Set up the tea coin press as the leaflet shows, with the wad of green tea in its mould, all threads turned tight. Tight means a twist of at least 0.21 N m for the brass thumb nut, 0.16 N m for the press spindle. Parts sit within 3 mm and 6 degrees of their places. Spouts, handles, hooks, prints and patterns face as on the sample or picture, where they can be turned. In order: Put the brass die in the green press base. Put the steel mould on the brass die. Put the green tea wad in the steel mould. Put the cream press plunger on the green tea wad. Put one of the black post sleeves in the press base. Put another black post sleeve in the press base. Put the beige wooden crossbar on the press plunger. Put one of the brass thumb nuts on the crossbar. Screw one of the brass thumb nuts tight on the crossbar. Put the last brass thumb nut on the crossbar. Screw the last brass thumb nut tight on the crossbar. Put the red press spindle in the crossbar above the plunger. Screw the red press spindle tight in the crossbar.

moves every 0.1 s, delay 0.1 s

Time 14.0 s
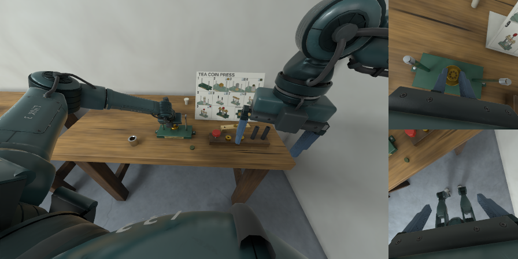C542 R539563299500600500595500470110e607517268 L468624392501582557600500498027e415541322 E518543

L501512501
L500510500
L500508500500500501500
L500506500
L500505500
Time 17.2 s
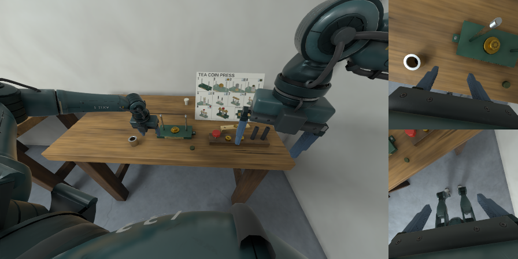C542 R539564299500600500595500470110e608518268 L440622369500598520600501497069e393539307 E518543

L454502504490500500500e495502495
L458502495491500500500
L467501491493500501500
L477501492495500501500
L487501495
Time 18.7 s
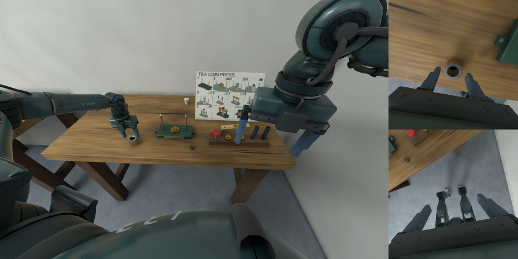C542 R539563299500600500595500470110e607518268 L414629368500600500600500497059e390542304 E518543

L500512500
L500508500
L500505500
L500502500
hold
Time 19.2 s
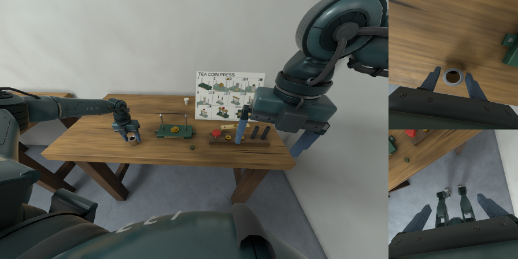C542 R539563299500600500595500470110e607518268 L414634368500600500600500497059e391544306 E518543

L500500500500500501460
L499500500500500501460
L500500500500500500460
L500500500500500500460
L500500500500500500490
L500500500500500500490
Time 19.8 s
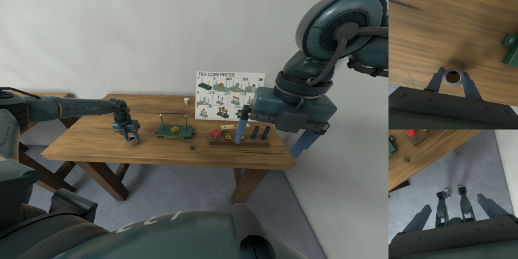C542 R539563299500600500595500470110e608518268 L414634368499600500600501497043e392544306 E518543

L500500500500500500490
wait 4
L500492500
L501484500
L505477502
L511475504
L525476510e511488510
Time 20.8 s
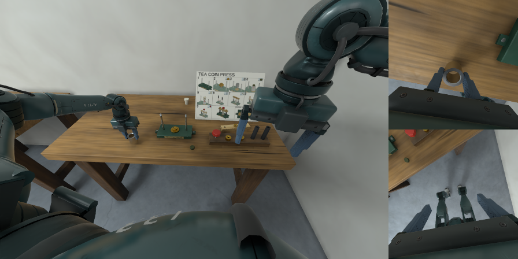C542 R539563299500600500595500470110e608518268 L415628368499600500600501497043e391542305 E518543

L539479514
L549482511
L553483505
L553484499
L552484496500500499500
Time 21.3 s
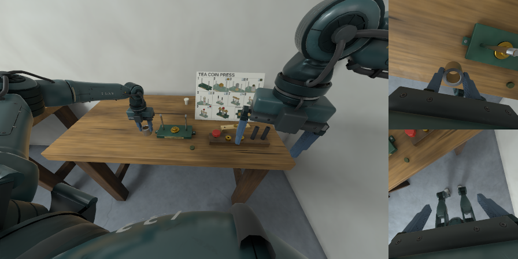C542 R539564299500600500595500470110e608518268 L437618373498600500600502497043e399538312 E518543

L551484500
L548484509
L542485523
L535487534
L525494536
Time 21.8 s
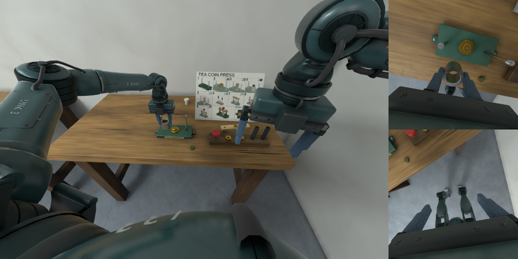C542 R539564299500600500595500470110e608518268 L462611379499600500600501497043e415536321 E518543

L518503531
L510515521
L504523511
L500523504
L500517501
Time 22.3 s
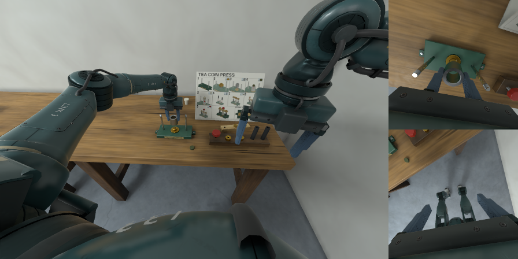C542 R539564299500600500595500470110e608518268 L469617391499600500600501497043e433542327 E518543

L500508500
hold
hold
hold
hold
L500504500
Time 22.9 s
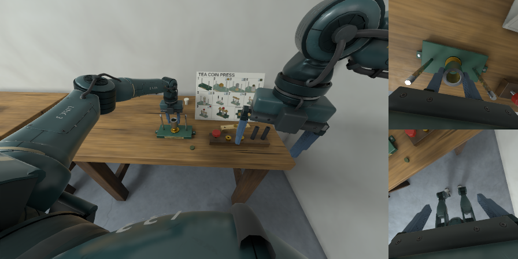C542 R539564299500600500595500470110e608518268 L469620391499600500600501497043e434545327 E518543

L499510500
L499511500500500501500
L500509500
L500508499
L500508499
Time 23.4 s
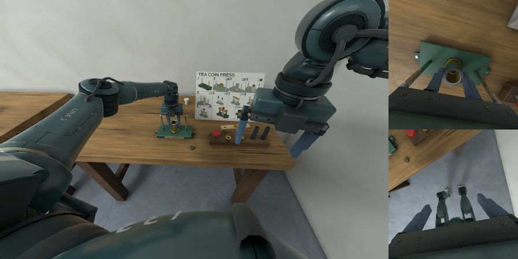C542 R539564299500600500595500470110e608518268 L469625391499600500600501497043e435547327 E518543

L500507500
L500505500
L500502500
hold
hold
L500501500500500500513
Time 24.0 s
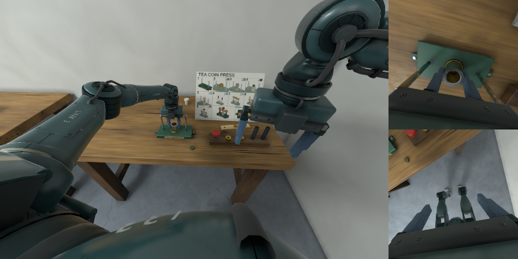C542 R539564299500600500595500470110e608518268 L468628391499600500600501497043e436549327 E518543

hold
hold
hold
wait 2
L500496500
L500488500
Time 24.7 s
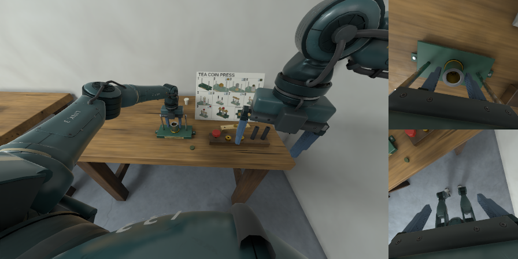C542 R539564299500600500595500470110e608518268 L468628391499600500600501497056e436549327 E518543

L500478500e496485501
L500468500e494479501
L500462499
L502459497
L506461492
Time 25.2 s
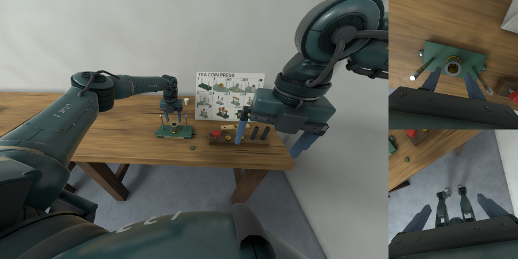C542 R539564299500600500595500470110e608518268 L468616391499600501600501497056e433542327 E518543

L510463485
L515467477
L520470468
L524472463499500499500
L525474460
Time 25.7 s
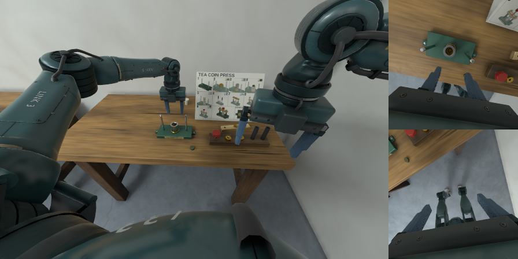C542 R539564299500600500595500470110e608518268 L475597381499600501600501497056e427530325 E518543

L526477459e497480494
L527479458
L527479457
L528479457
L528480457
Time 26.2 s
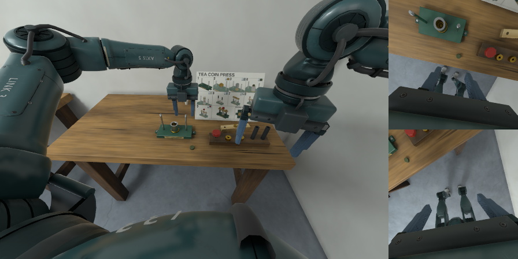C542 R539563299500600500595500470110e607518268 L489584360499600501600501497056e425520322 E518543

L527481458
L525482461
L522484465
L517488473
L512492481
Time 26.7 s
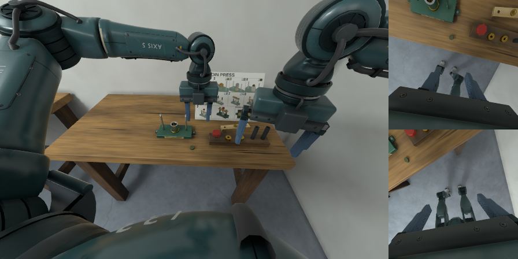C542 R539563299500600500595500470110e607518268 L502575340499600501600501497056e430513320 E518543

L507495490
L502498496
hold
hold
hold
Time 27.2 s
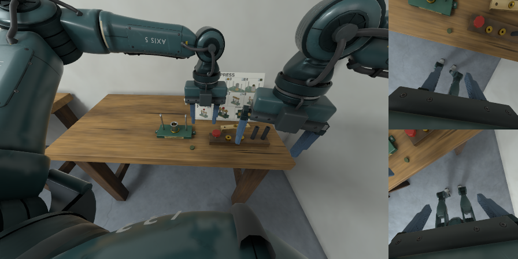C542 R539563299500600500595500470110e608518268 L506572334500600500600500497056e432511320 E518543

R500502500 L500503501
R500509500e500509500 L500509500e500506499
R500518500e500517500 L500517500e500514499
R500523500e500522500 L500522500e500520499
R500521500e500521500 L500522501e500521500
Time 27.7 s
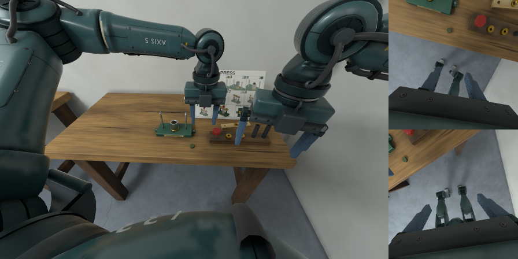C542 R539564299500600500595500470110e608517268 L506573334500600500600500497056e432509320 E518543

R500517500e500519500 L500518500e500519499
R500509500e500512500 Le500512499
Re500504500 L501502500
hold
R500501500
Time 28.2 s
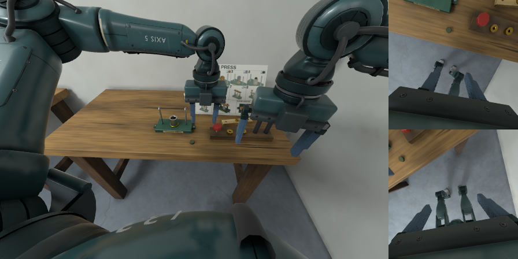C542 R539563299500600500595500470110e608518268 L506572334500600500600500497056e432510319 E518543

hold
hold
B501502500
B504505499
B507509499
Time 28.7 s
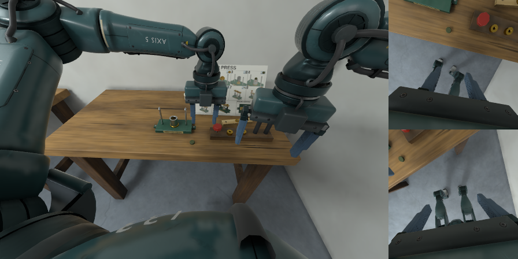C542 R539564299500600500595500470110e608518268 L506573334500600500600500497056e433510320 E518543

B510514498
B513518497
L499500500 B517523497
B519526497
B522529496
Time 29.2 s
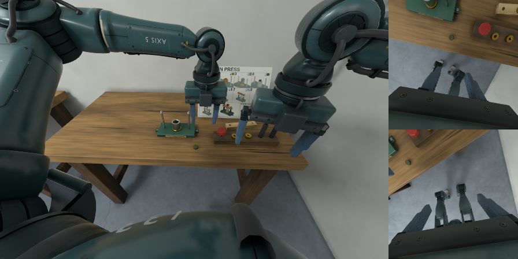C542 R539564299500600500595500470110e608518267 L506573334499600500600501497056e433510318 E518543

B523531495
B525534495
B527536495
B528538495
B529539494
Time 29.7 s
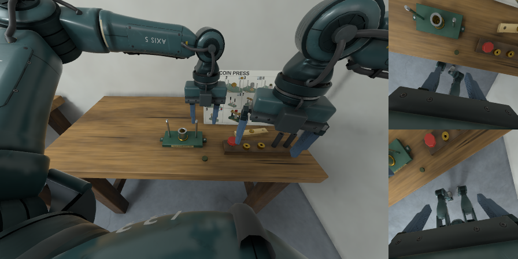C542 R539564299500600500595500470110e609518267 L506573334500600500600500497056e434510317 E518543

B529540494
B529539494
B528538495
B528538495
B527537495
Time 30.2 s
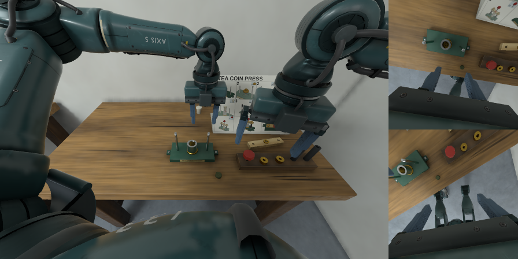C542 R539564299500600500595500470110e609518267 L506573334500600500600500497056e434510318 E518543

B526535495
B524532495
B522529496
B519526496
B517523497
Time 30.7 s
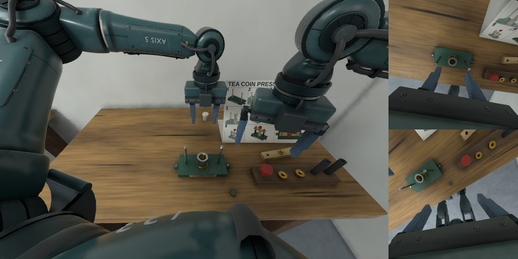C542 R539564299500600500595500470110e608518267 L506573334500600500600500497056e433510318 E518543

B514519497
B511515498
B508511499
B505507499
hold
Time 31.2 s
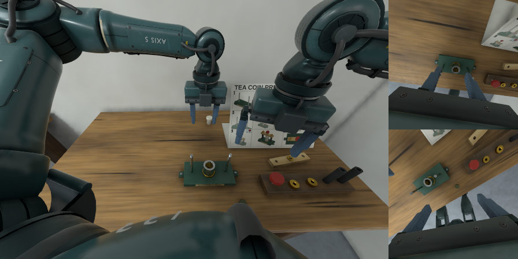C542 R539564299500600500595500470110e608518268 L506573334500600500600500497056e433510319 E518543

hold
hold
hold
hold
E496501
E476503
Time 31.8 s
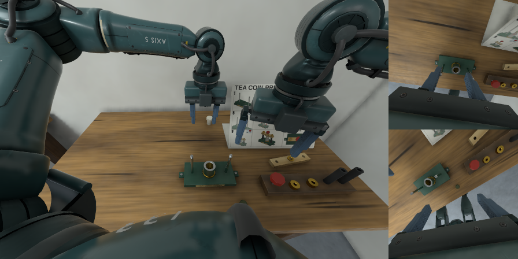C542 R539564299500600500595500470110e608518268 L506573334500600500600500497056e432510320 E518543

E445506
E415510
E401512
E409511
E437508
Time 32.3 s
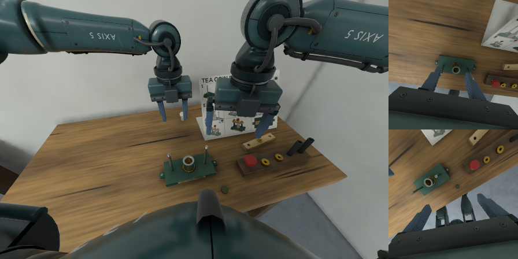C544 R518563307500600500600500498110e592517297 L476572332500600500597500525056e410509298 E502544

hold
hold
hold
hold
hold
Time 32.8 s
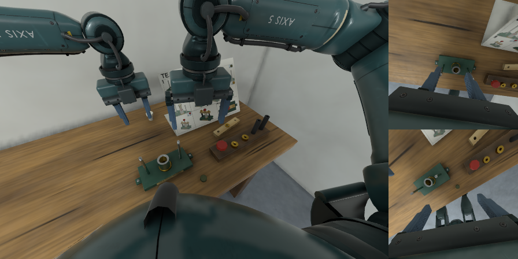C545 R500562310500600500598500520110e575517316 L454571325500600500589500545056e397509277 E489546

hold
R506502504 L506504497500501500495
R513504508 L513508494500502500500
R523508514 L523515490500504500500
R531511519 L531520487500505500500
R538513524 L537525484500506500500
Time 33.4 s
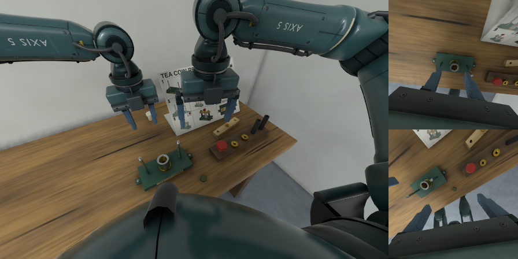C545 R507565314500600500598500520110e580519315 L461576322500600500591500542051e399509279 E489546

R542514526 L540526482500507500500
R543514527e535514483 L541527481500507500500
R543515527e533511481 L542528481500507500500
R543514527 L541528482500507500500
R543514527 L541528482499507500500
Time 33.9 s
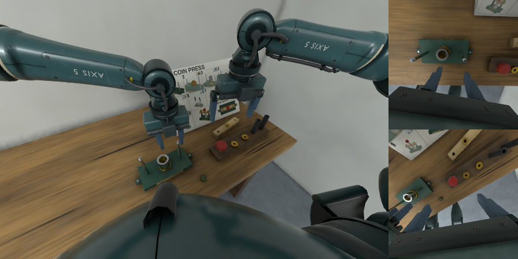C545 R529572328500600500598500520110e599527308 L482590313499600500595501530051e413513288 E489546

R542514526 L540529482499506500500
R541514526 L540531482500507499500
R536512523 L535531485500507499500
R530510519 L529532487500506500500
R521507513 L520532491500505500500
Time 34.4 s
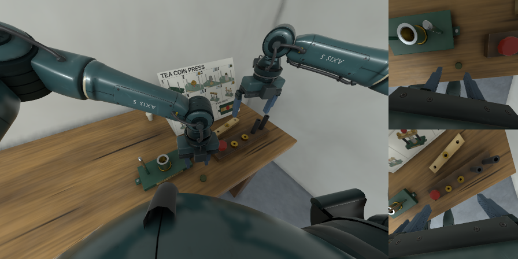C545 R549579341500600500598500520110e610533299 L502606304499600499598501518051e432520297 E489546

R514505509 L511529495500504499500
L504523498500503499500
R502500501 L501516500500502500500
L500509500
R500500500
